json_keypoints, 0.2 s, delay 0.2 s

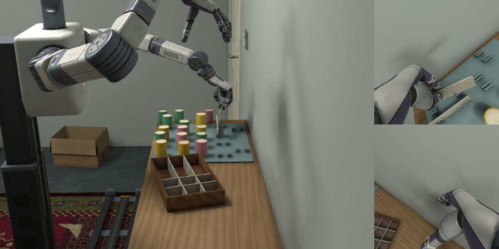R 519 -247 549, 0 0 -100, 100 0 0, 96, tips 15 -12 123, 21 106 124, 4 106 125, -13 107 122, -28 104 102. L 649 365 143, 0 -1 -100, -98 18 0, 0, tips 15 -39 124, 24 -51 125, 6 -54 125, -10 -42 56, -22 -42 51. Base. Camera 393 -1598 786, 5 94 -34, 100 -6 -2
{"right": {"points": [519.0, -246.6, 669.3, 461.0, -246.6, 549.3, 577.0, -246.5, 549.3], "thumb": [14.9, -12.0, 123.1], "index": [21.1, 105.7, 124.2], "middle": [3.9, 106.3, 125.3], "ring": [-12.5, 106.7, 121.6], "little": [-28.1, 104.4, 102.2]}, "left": {"points": [649.1, 366.8, 262.9, 639.1, 367.3, 142.9, 658.7, 363.7, 142.9], "thumb": [14.7, -39.1, 123.7], "index": [24.2, -51.4, 125.4], "middle": [5.8, -53.7, 124.7], "ring": [-9.7, -42.2, 56.2], "little": [-21.9, -41.9, 50.7]}, "base": [0.0, 0.0, 0.000]}

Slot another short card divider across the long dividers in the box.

{"right": {"points": [519.2, -246.8, 669.2, 461.2, -246.8, 549.2, 577.2, -246.8, 549.2]}, "left": {"points": [604.6, 268.0, 265.2, 593.6, 268.0, 145.3, 611.6, 259.4, 145.3], "thumb": [15.9, -51.0, 119.4], "index": [22.3, -45.0, 122.8], "middle": [5.3, -49.2, 121.9], "ring": [-9.8, -42.6, 55.7], "little": [-21.4, -41.5, 51.5]}}
